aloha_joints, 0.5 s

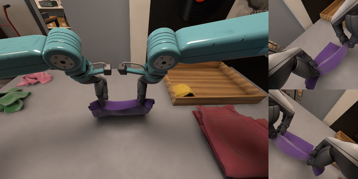R joints 127 23 -104 112 90 -72 93, 456 -25 972, -29 11 -95, 96 0 -30, 4, tips 15 33 126, 21 50 126, 3 53 125. L joints 111 41 -87 121 82 -87 82, 454 117 973, -30 -10 -95, -95 0 30, 3, tips 14 -33 125, 22 -50 126, 3 -52 124. Torso joints 221. Base. Head 0 43. Camera 188 0 1280, 73 0 -68, 0 -100 0
[1.940, 0.722, -1.513, 2.103, 1.435, -1.511, 1.439, 0.03, 0.014, -0.033, 0.125, 0.022, -0.050, 0.126, 0.003, -0.052, 0.124, 2.214, 0.397, -1.822, 1.953, 1.570, -1.252, 1.617, 0.04, 0.015, 0.033, 0.126, 0.021, 0.050, 0.126, 0.003, 0.053, 0.125, 0.221, 0.000, 0.000, 0.000, 0.000, 0.749]

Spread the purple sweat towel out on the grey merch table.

[2.095, 0.672, -1.441, 2.098, 1.441, -1.576, 1.476, 0.00, 0.019, -0.071, 0.108, 0.018, -0.027, 0.114, 0.004, -0.043, 0.120, 2.376, 0.455, -1.756, 1.993, 1.570, -1.322, 1.603, 0.00, 0.020, 0.070, 0.108, 0.018, 0.027, 0.114, 0.004, 0.043, 0.120, 0.222, 0.000, 0.000, 0.000, 0.000, 0.749]
